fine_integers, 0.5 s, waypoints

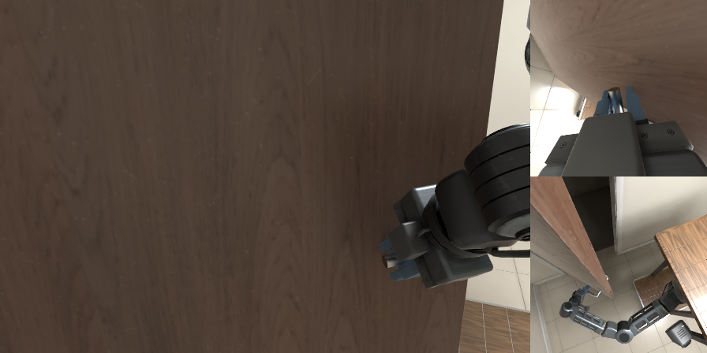R 819 -238 1009, -55 -45 -71, -54 -46 71, 27. Camera 1258 -193 1276, -84 -44 -33, -44 90 -7
81852,-23751,100915,21768,-10113,-4343,2734

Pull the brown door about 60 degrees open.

84434,-21882,104212,21992,-9376,-3884,7534
